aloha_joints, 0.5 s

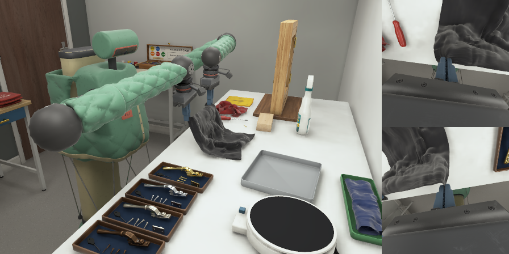R joints 112 50 -85 132 -65 86 -96, 515 -107 152, 1 18 -98, 0 -98 -18, 2. L joints 125 47 -100 131 118 -87 81, 516 124 150, 0 0 -100, 0 -100 0, 3. Torso joints 458. Base. Camera 1003 -1059 558, -41 83 -39, 90 45 0
[2.179, 0.819, -1.737, 2.285, 2.060, -1.525, 1.415, 0.02, 1.955, 0.871, -1.488, 2.303, -1.131, 1.501, -1.673, 0.02, 0.458, 0.000, 0.000, 0.000]

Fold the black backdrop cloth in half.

[2.171, 0.834, -1.756, 2.402, 2.032, -1.468, 1.501, 0.05, 1.929, 0.891, -1.495, 2.421, -1.165, 1.456, -1.587, 0.00, 0.456, 0.000, 0.000, 0.000]
